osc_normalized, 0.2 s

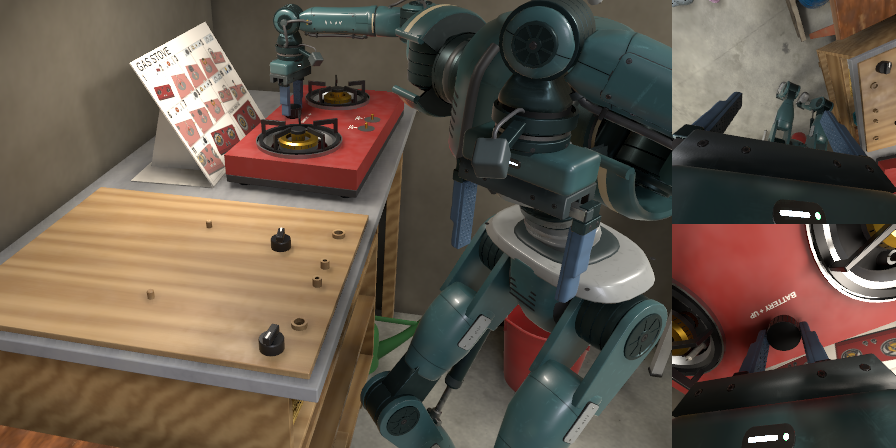R 110 -712 98, 0 0 -100, 84 55 0, 43. L 315 272 269, 0 0 -100, 22 -98 0, 110. Base. Camera 699 643 586, -41 -78 -48, -89 46 0

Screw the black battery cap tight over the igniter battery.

[0.000, 0.000, 0.000, 0.000, 0.000, 0.000, 0.32, 0.000, 0.000, 0.000, 0.000, 0.000, 0.000, -1.00, 0.000, 0.000, 0.000]
